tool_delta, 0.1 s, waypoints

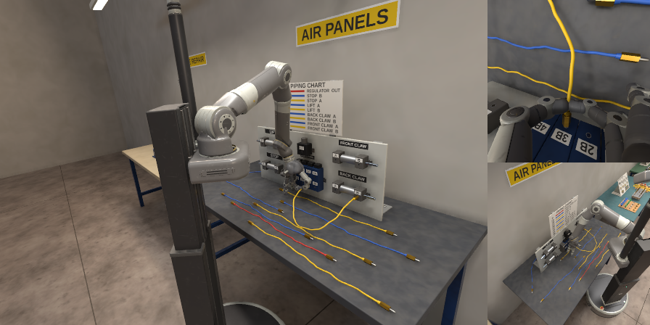R 264 619 1317, 33 93 -17, -59 34 73, 0, tips 0 -11 157, 30 108 170, 0 7 159, -30 105 172. Base. Camera 701, -3 31 95, 100 10 0

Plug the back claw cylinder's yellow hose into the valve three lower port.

R494500500500500499500t500515490i500495503m500476482r500504497 B500500500
